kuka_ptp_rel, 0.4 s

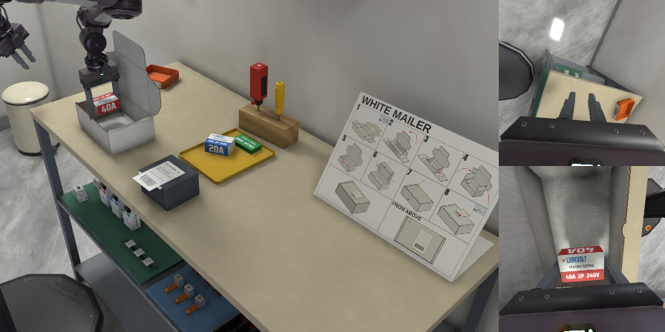R joints 71 23 -105 83 -63 -16 80, 456 -83 86, 3 1 -100, -93 37 -3, 76. L joints 79 65 -115 118 -36 -30 38, 439 220 157, 39 -12 -91, 92 1 39, 24. Torso joints 938. Base. Camera -609 -1214 886, 71 40 -58, 49 -87 1

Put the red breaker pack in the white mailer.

R: PTP_REL {A1 -3.95, A2 -5.13, A3 -3.35, A4 -10.72, A5 4.55, A6 2.53, A7 -4.16}
R: GRIP(86.8)
L: PTP_REL {A1 -0.06, A2 0.04, A3 -0.05, A4 0.18, A5 0.09, A6 -0.21, A7 -0.01}
